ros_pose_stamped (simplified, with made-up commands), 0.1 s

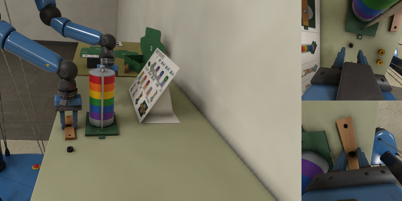R 498 -82 15, -1 0 -100, -79 -61 0, 34. L 533 161 87, 13 -23 -97, -87 -50 0, 40. Base. Camera 1046 -815 513, -27 88 -38, 94 33 9
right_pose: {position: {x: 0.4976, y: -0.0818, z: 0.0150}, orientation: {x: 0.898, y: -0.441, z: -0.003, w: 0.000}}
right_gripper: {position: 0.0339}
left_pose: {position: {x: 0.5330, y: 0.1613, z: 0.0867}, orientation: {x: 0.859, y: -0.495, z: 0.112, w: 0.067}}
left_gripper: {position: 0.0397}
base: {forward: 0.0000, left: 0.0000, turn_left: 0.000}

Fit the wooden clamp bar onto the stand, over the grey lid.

right_pose: {position: {x: 0.4975, y: -0.0813, z: 0.0296}, orientation: {x: 0.898, y: -0.441, z: 0.000, w: 0.000}}
right_gripper: {position: 0.0243}
left_pose: {position: {x: 0.5331, y: 0.1613, z: 0.0869}, orientation: {x: 0.859, y: -0.495, z: 0.112, w: 0.067}}
base: {forward: 0.0000, left: -0.0001, turn_left: 0.000}
